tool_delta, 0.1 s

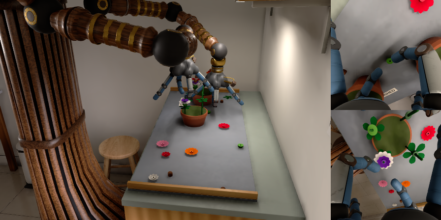R 73 493 1261, 0 100 0, 29 0 -96, 43, tips 0 -31 163, 139 0 164, 0 31 163, -139 0 163. L 238 605 1409, -5 100 0, -9 0 -100, 37, tips 0 30 163, 142 0 161, 0 -26 163, -146 0 157. Base. Camera 1511, -1 41 91, 100 3 0

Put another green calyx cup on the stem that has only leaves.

R490547500500500500502t500499500i506500495m500501500r495500496 L481499522500498504495t500497498i502500498m500503498r501500501 B500500500
